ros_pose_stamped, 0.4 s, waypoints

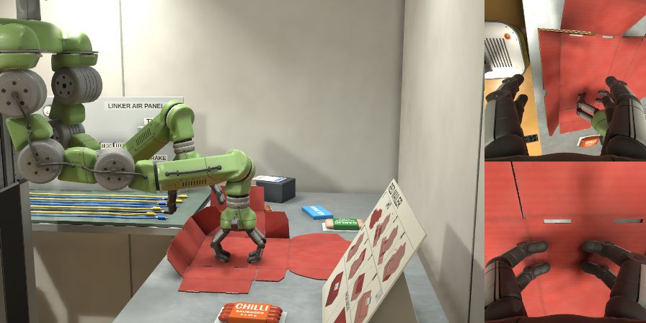R 583 -71 1, 1 1 -100, -100 2 -1, 47, tips 19 -31 131, 18 32 130, -18 32 130, -18 -31 131. L 454 53 124, 21 -8 -97, 98 -1 21, 126, tips 18 71 147, 18 -73 146, -18 -72 147, -18 72 147. Base. Camera 702 -1568 531, -7 98 -17, 100 7 -1
right_pose: {position: {x: 0.5827, y: -0.0712, z: 0.0006}, orientation: {x: -0.701, y: 0.713, z: -0.001, w: 0.005}}
right_gripper: {position: 0.0469}
right_thumb: {thumb_x: 0.0189, thumb_y: -0.0310, thumb_z: 0.1309}
right_index: {index_x: 0.0184, index_y: 0.0320, index_z: 0.1301}
right_middle: {middle_x: -0.0184, middle_y: 0.0321, middle_z: 0.1303}
right_ring: {ring_x: -0.0184, ring_y: -0.0314, ring_z: 0.1306}
left_pose: {position: {x: 0.4544, y: 0.0528, z: 0.1236}, orientation: {x: 0.710, y: 0.695, z: 0.048, w: 0.102}}
left_gripper: {position: 0.1261}
left_thumb: {thumb_x: 0.0184, thumb_y: 0.0710, thumb_z: 0.1472}
left_index: {index_x: 0.0184, index_y: -0.0726, index_z: 0.1465}
left_middle: {middle_x: -0.0184, middle_y: -0.0723, middle_z: 0.1466}
left_ring: {ring_x: -0.0184, ring_y: 0.0723, ring_z: 0.1467}
base: {forward: 0.0000, left: 0.0000, turn_left: 0.000}

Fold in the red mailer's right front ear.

right_pose: {position: {x: 0.5784, y: -0.0728, z: -0.0210}, orientation: {x: -0.702, y: 0.712, z: -0.001, w: 0.000}}
right_gripper: {position: 0.0488}
right_thumb: {thumb_x: 0.0179, thumb_y: -0.0320, thumb_z: 0.1319}
right_index: {index_x: 0.0184, index_y: 0.0318, index_z: 0.1342}
right_middle: {middle_x: -0.0184, middle_y: 0.0407, middle_z: 0.1363}
right_ring: {ring_x: -0.0184, ring_y: -0.0328, ring_z: 0.1324}
left_pose: {position: {x: 0.4562, y: 0.0529, z: 0.1025}, orientation: {x: 0.712, y: 0.698, z: 0.031, w: 0.071}}
left_thumb: {thumb_x: 0.0184, thumb_y: 0.0736, thumb_z: 0.1471}
left_index: {index_x: 0.0184, index_y: -0.0735, index_z: 0.1464}
left_middle: {middle_x: -0.0184, middle_y: -0.0733, middle_z: 0.1465}
left_ring: {ring_x: -0.0184, ring_y: 0.0734, ring_z: 0.1466}
